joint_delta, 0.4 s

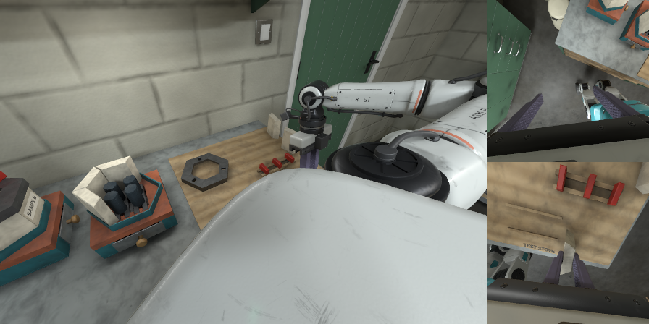R joints 79 127 -91 119 -86 90 17, 120 -541 916, -19 9 -98, -43 -90 0, 25. L joints -7 136 37 95 -40 104 -149, 347 310 1255, 0 0 -100, 0 -100 0, 128. Torso joints 373. Base. Head -62 41. Camera 109 -74 1350, 35 -66 -66, -88 -47 0

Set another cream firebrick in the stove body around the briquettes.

R493485569508530551504490
